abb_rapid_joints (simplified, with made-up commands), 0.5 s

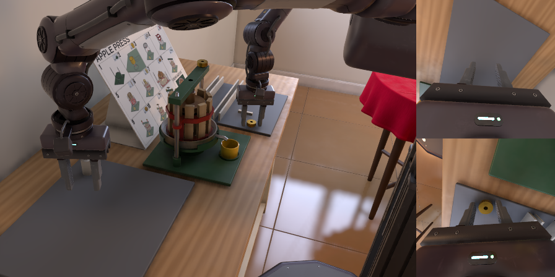R joints 75 46 -125 99 -45 -17 22, 375 -234 26, 1 0 -100, 89 47 1, 42. L joints 95 48 -125 75 -61 11 53, 533 374 164, 0 0 -100, 91 42 0, 42. Torso joints 823. Base. Camera 99 827 663, 31 -78 -55, -92 -40 5
T_ROB_R: MoveAbsJ [75.3,45.5,-125.2,98.6,-45.1,-16.7,21.9], v10, fine, tool0;
T_ROB_R: g_MoveTo 42.3;
T_ROB_L: MoveAbsJ [95.4,48.4,-124.9,75.1,-60.7,10.9,53.2], v10, fine, tool0;
T_ROB_L: g_MoveTo 41.9;
Set_torso [822.8];
Set_base [0.0,0.0,0.0];

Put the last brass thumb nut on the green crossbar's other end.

T_ROB_R: MoveAbsJ [75.7,45.9,-125.1,99.1,-45.5,-16.7,21.9], v10, fine, tool0;
T_ROB_R: g_MoveTo 23.3;
